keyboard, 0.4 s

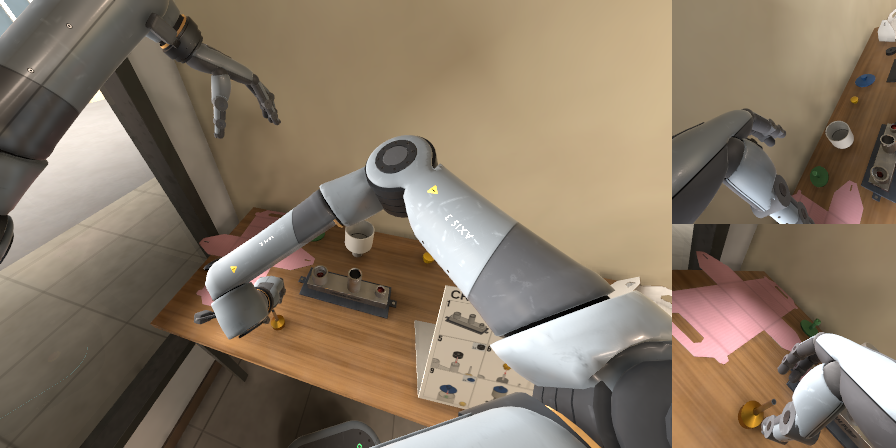R -176 567 284, -1 100 1, 4 -1 100, 56, tips 17 11 123, 27 83 125, 6 83 125, -13 40 66. L -180 166 474, 1 100 0, -75 1 -67, 96, tips 17 13 122, 29 -106 123, 6 -107 125, -18 -107 121. Base. Camera 1500, 0 69 73, 100 0 0

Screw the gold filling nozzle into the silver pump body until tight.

R> f19 x6 thumb 0 5 0 index 0 -2 0 middle 0 -2 -1
